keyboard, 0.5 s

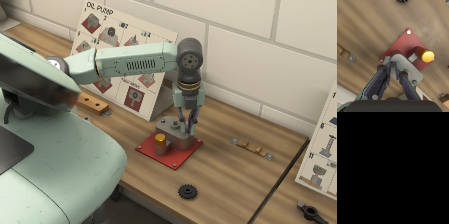R 57 831 991, 0 100 0, -99 0 -13, 11. Base. Camera 914, 0 62 79, 100 0 0

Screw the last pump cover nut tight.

> e63 x11
